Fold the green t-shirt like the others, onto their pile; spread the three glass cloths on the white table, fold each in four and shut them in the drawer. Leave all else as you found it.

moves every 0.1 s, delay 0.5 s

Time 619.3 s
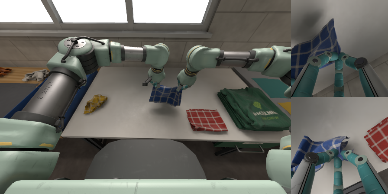C549 R554603360502596529535526410003t500489646i503504647m489502644e611536304 L515603366502595532402495520001t500505648i509494647m493494647e448537324 E500549

hold
hold
hold
hold
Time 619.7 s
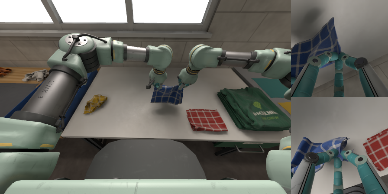C549 R556603363501595530546527415003t500489646i503504647m489502644e612537303 L516602365500594534400497509001t500505648i509494647m493494647e450535324 E500549

R499498499
hold
hold
hold
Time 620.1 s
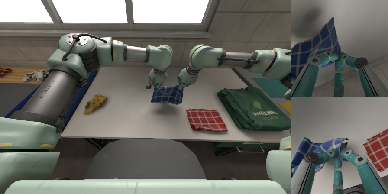C549 R556603363501595531546527415003t500489646i503504647m489502644e612537303 L517602364500594534400497509001t500505648i509494647m493494647e450535324 E500549

hold
hold
hold
hold
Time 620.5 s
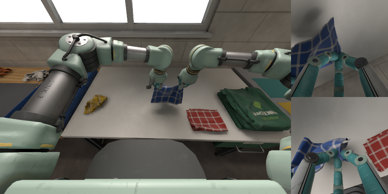C549 R556603363501595531546527415003t500489646i503504647m489502644e612537303 L517602364500594534400497509001t500505648i509494647m493494647e450535324 E500549

hold
hold
R500503501 L499503501
R502508503 L500508503
R504516505 L500516505
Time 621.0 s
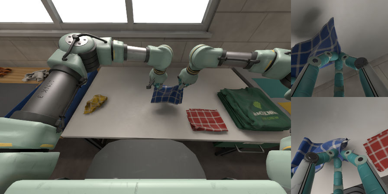C549 R556603363501595531546527415003t500489646i503504647m489502644e612537303 L516602364500594534400497509001t500505648i509494647m493494647e450535324 E500549

R505522505 L500523506
R505527503 L500527504
R503529500 L499529500
R501527492 L499527492
R499524485 L498524484
R499520478 L498521478
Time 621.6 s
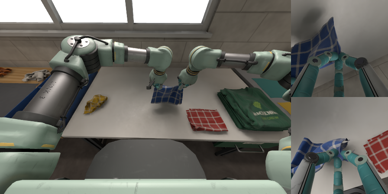C549 R557606364501595531546527415003t500489646i503504647m489502644e612541304 L517606366500594534400497509001t500505648i509494647m493494647e451538325 E500549

R498518474 L498518474
R498517473 L498518473
R498518473 L498518473
R498518474 L498519474
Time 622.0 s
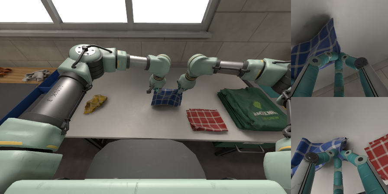C549 R558615365501595531546527415003t500489646i503504647m489502644e612545304 L517614366500594534400497509001t500505648i509494647m493494647e451543325 E500549

R499519474 L499519474
R499519474 L499519474
R498519474 L499519474
R498519474 L498519474
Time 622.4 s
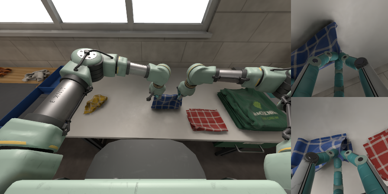C549 R558622358501595531546527415003t500489646i503504647m489502644e615549302 L517621359500594534400497509001t500505648i509494647m493494647e450546325 E500549

R498519474 L498519474
R499518474 L498518474
R499517473 L498518473
R498517472 L498517472
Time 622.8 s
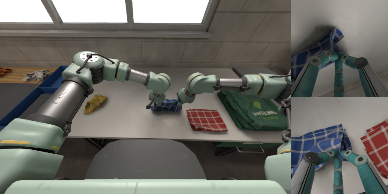C549 R558628350501595531546527415003t500489646i503504647m489502644e617552300 L516628351500594534400497509001t500505648i509494647m493494647e450549325 E500549

R498516472 L499516472
R498515471 L499515471
R499514471 L498514471
R498512470 L498512470
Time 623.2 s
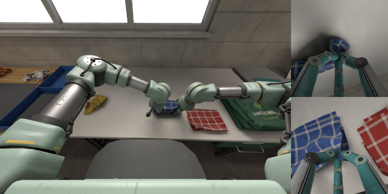C549 R558635342501595531546527415003t500489646i503504647m489502644e619557298 L516634343500594534400497509001t500505648i509494647m493494647e451552326 E500549

R498510469 L498510470
R498508469 L499508469
R498506469 L498506469
R498503473 L498504472
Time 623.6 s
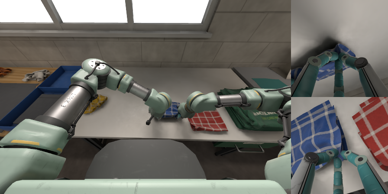C549 R558640333501595531546527415003t500489646i503504647m489502644e620561296 L516640335500594534400497509001t500505648i509494647m493494647e453555325 E500549

R498501478 L498502477
R499500485
hold
L499499497
